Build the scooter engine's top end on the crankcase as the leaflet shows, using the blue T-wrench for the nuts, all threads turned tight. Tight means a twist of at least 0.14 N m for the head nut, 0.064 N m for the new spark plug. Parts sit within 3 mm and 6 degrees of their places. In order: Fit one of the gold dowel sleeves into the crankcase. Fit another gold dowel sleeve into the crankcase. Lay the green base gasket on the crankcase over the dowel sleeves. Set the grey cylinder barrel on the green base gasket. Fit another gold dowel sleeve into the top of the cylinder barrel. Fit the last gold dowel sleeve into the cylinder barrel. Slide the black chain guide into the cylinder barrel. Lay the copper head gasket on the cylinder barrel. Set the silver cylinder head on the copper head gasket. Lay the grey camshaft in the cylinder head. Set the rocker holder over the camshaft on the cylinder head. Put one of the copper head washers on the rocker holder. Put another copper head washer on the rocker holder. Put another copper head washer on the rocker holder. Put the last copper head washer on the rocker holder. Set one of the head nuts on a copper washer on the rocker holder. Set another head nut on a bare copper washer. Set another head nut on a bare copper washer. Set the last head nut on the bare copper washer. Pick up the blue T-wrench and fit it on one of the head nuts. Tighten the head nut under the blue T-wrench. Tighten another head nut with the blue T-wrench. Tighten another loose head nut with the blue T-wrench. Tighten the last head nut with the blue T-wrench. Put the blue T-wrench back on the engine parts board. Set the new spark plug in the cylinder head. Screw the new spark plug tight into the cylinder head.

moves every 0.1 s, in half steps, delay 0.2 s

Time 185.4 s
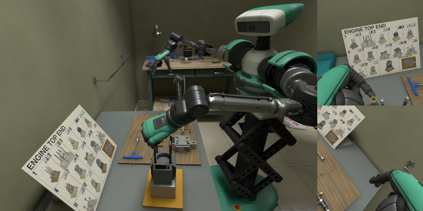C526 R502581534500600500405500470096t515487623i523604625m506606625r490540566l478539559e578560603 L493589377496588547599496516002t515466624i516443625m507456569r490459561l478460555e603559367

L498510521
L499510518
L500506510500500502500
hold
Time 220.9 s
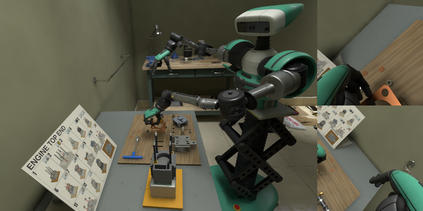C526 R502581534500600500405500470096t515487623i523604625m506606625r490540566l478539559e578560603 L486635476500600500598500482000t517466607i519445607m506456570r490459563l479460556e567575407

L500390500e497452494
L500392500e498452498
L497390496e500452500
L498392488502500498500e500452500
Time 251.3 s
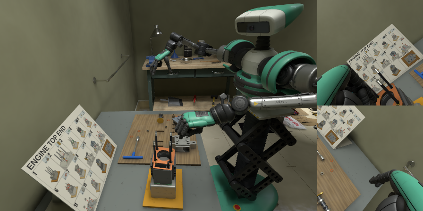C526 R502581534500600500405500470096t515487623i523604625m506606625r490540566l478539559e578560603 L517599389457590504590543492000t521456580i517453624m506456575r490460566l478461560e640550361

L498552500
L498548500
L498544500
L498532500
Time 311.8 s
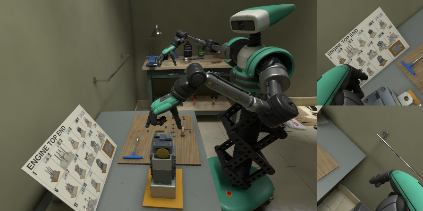C526 R513581579500600499401500486096t515487623i523604625m506606625r490540566l478539559e599560635 L501587391500600505599501488071t515512623i515396624m506456579r490460570l479462565e599577392

L499502504t500499501i500501501r500500498l500499497
L494510520500498500500r500500498
L487522539500494500500t500495501i500505501
L479534561498492500500t500496501
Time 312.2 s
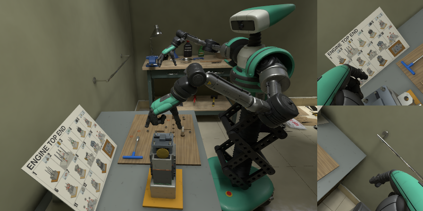C526 R513581579500600499401500486096t515487623i523604625m506606625r490540566l478539559e599560635 L500587392500600505599501489071t515512623i515395624m506456574r490461568l478461560e598577392

L474544578498490500500t500495501i500502500r500499499
L469548585498488500500t500495500i500501499
L470550587500488500500t500496500i500499499
L470550589500488500500
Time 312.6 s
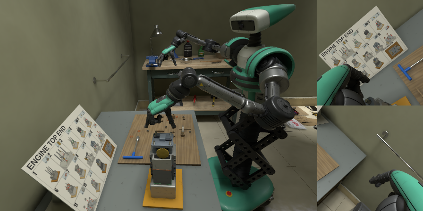C526 R513581579500600500401500486096t515487623i523604625m506606625r490540566l478539559e599560635 L495595406499600504600501495061t515506624i515404627m506456574r490460566l478461560e595583395

L470548589498488500500t500497499i500500498
L468548590498490500500t500495500i500503498
L468550590498490500500t500494500i500493498
L470550589498488500500t500494497i500490499
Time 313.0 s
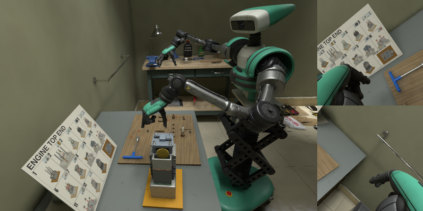C526 R513581579500600500401500486096t515487623i523604625m506606625r490540566l478539559e599560635 L489606425499600503600500504054t515501624i515407627m506456574r490460566l478461560e588590402

L470550589498488500500t500494494
L470550589498488500500t500496493
L470550587498488500500t500494490
L470550587498488500500t500495491
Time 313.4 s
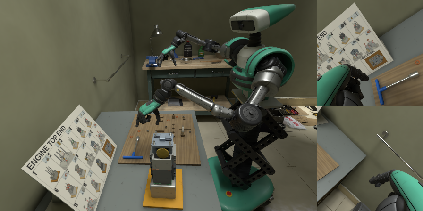C526 R513581579500600500401500486096t515487623i523604625m506606625r490540566l478539559e599560635 L481617444500600502599500513050t515493620i515398625m506456574r490460566l478461560e579596414

L470548589498488500500t501494491
L470548589498488500500t501494494e464508570
L470548587498488500500t501493497e467502571
L470550587498488500500t500497499
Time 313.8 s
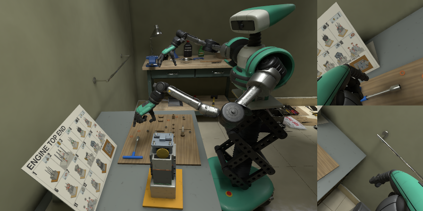C526 R513581579500600500401500486096t515487623i523604625m506606625r490540566l478539559e599560635 L475628463501600501598499522043t516485609i515398625m506456574r490460566l478461560e571599429

L469552585498490502500t501495500
L473556574500490502500
L481560559500492502500t500497500
L490554530
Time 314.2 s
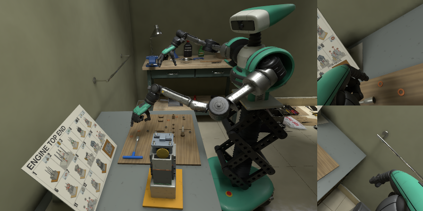C526 R513581579500600500401500486096t515487623i523604625m506606625r490540566l478539559e599560635 L468639482501600500596499529037t517479607i515398625m506456574r490460566l478461560e564599447

L497544507
L499524496t500504500i500502501
Lt500498499i500514503m500500498r500500499l501500499
Lt500501499i500503500m500501500r500501500l501500500
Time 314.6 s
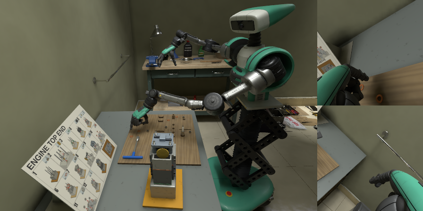C526 R513581579500600499401500486096t515487623i523604625m506606625r490540566l478539559e599560635 L466650488500600500595500532035t517477607i515399625m506456574r490460566l478461560e564600453

L502500500t500499500i500503499r500500501
Li499500497m500500501
Li499503497
Li500507490
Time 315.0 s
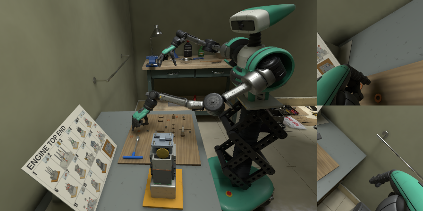C526 R513581579500600499401500486096t515487623i523604625m506606625r490540566l478539559e599560635 L466650488500600500595500532031t517478606i515408627m506457574r490460566l479461559e564600453

Li501511483r500500499
Lt499504500i501511485
Li501510492
Li502510498
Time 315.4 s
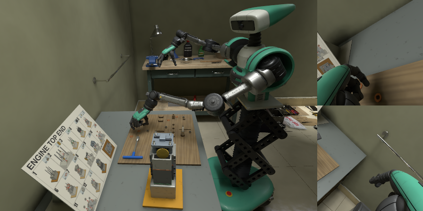C526 R513581579500600499401500486096t515487623i523604625m506606625r490540566l478539559e599560635 L466650488500600500595500532025t517478607i516420612m506456574r490460566l479461560e564600453

Lt501490498i501507497m500500498r500500499l500500499
Lt501498500i500499500m500500499
Lt501498500i500501501m500500501r500500501l500500501
Lm500500501r500500501l500500501
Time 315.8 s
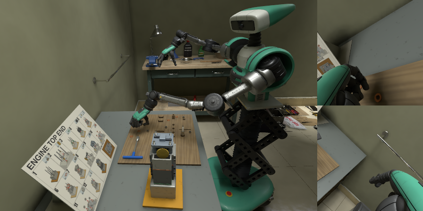C526 R513581579500600499401500486096t515487623i523604625m506606625r490540566l478539559e599560635 L466650488500600500595500532021t516479606i517431607m506456574r490460566l479461559e564600453

Lt500498499i500503499
Lt501488496i502511495m500500497r500500497l500500498
L496508499t500498500i500501500m500500501r500500499l501500500
L489522496500498500500i499497502m500500501r500500501
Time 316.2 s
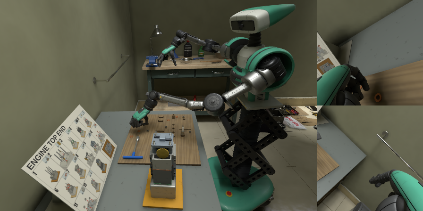C526 R513581579500600499401500486096t515487623i523604625m506606625r490540566l478539559e599560635 L466650488500600500595500532016t517476606i517432607m506456574r490460566l479461560e564600453

L489528496t500504502l500500501
L494530499
L500526498
L502520500
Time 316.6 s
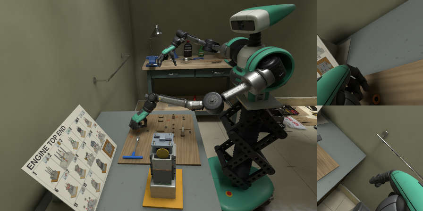C526 R513581579500600499401500486096t515487623i523604625m506606625r490540566l478539559e599560635 L464654487500600500594500533015t517474606i517432608m506457574r490460566l479461560e564599455

L500512500
L500504500
hold
Lt500496500i500504500
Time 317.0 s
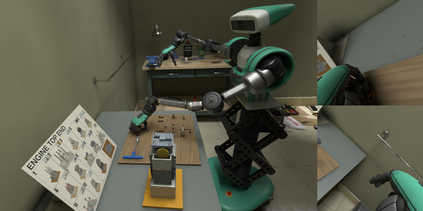C526 R513581579500600499401500486096t515487623i523604625m506606625r490540566l478539559e599560635 L464658487500600500594500533015t517474606i517432607m506457574r490460566l479461560e564599457

Lt500495500
Li500505500
Li500504500
Lt500499500i500504500
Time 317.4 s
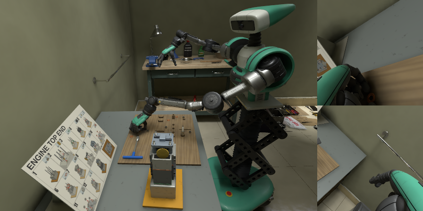C526 R513581579500600499401500486096t515487623i523604625m506606625r490540566l478539559e599560635 L464659487500600500594500533009t517470606i518436607m506457574r490460566l479461560e564600457

Lt500499500i500504500
Lt500497500i500504501
Lt500497500i500504501
Lt500500499i500501500
